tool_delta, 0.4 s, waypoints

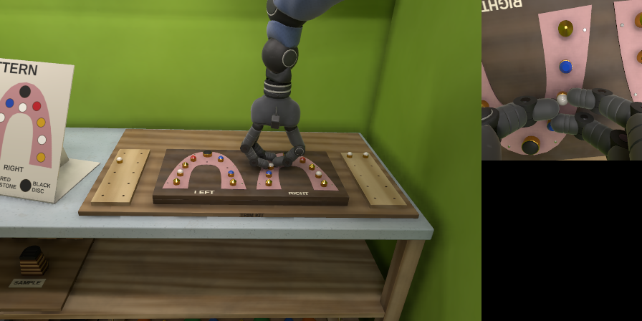R 89 440 814, 0 100 0, -99 0 15, 0, tips 0 -15 159, 15 15 160, -15 -1 155. Base. Camera 484, 2 47 88, 100 -4 0

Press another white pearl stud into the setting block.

R500501492500500500507t500495500i500504500m500505500 B500500500
